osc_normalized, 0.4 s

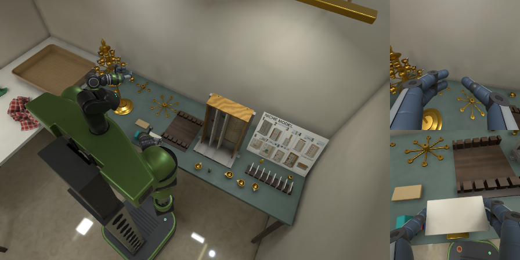R 397 159 886, 63 10 -77, 16 -99 0, 94, tips 0 -55 145, 12 56 147, -12 56 146. L 501 438 1221, 91 25 -35, 26 -96 0, 24, tips 0 21 145, 12 -20 147, -12 -20 146. Base. Camera -175 -521 2276, 47 30 -83, 61 -79 6

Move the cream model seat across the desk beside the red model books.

[-0.002, -0.001, -0.009, 0.000, 0.000, 0.000, -0.25, 0.000, 0.000, 0.000, 0.000, 0.000, 0.000, 0.000, 0.000, 0.000, 0.000, 0.000, 0.000, 0.000, 0.000, 0.000, 0.62, 0.000, 0.000, 0.000, 0.000, 0.000, 0.000, 0.000, 0.000, 0.000, 0.000, 0.000, 0.000]
